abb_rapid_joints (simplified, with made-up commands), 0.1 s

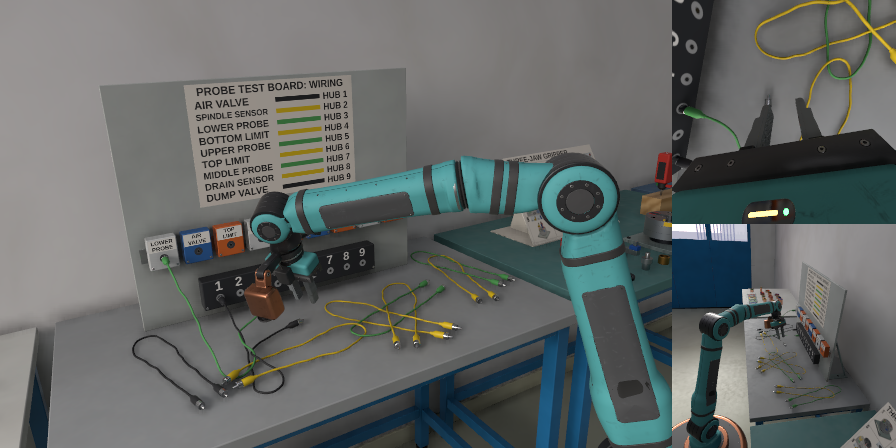R joints -23 12 89 -21 86 -70, 727 199 92, 4 -37 -93, -99 -11 0, 33. Base. Camera 12 948 582, 61 -74 -30, -78 -62 -5
MoveAbsJ [-23.3,11.8,89.3,-21.1,85.8,-70.1], v10, fine, tool0;
g_MoveTo 32.6;
Set_base [0.0,0.0,0.0];

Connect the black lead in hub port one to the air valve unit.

MoveAbsJ [-24.4,16.5,82.9,-19.5,91.0,-60.9], v300, fine, tool0;
Set_base [0.2,0.0,0.0];
